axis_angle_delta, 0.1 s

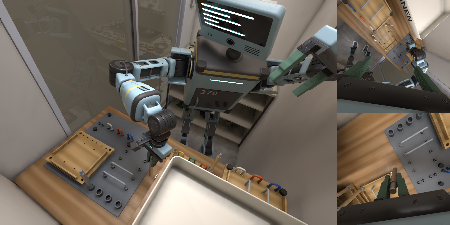R 546 -321 203, 14 -12 -98, -65 -76 0, 17. L 498 9 583, 3 -43 -90, 22 -88 42, 110. Base. Camera 851 -291 780, -72 2 -70, -7 99 10

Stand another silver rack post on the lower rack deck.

right position: -1.0 2.8 -1.8; rotation: 0.48 0.86 -0.18 0.2; gripper: 0.0
left position: 0.1 0.0 -0.1; rotation: -0.30 0.82 0.50 0.1
